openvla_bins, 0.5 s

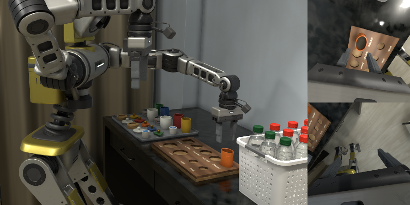R -39 -62 1025, -2 97 24, -15 23 -96, 110. L 271 134 1388, -2 97 24, -90 9 -43, 49. Base. Camera 576, 2 -97 -24

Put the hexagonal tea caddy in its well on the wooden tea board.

128 128 128 128 128 128 255 99 99 212 128 110 124 125 128 128 128
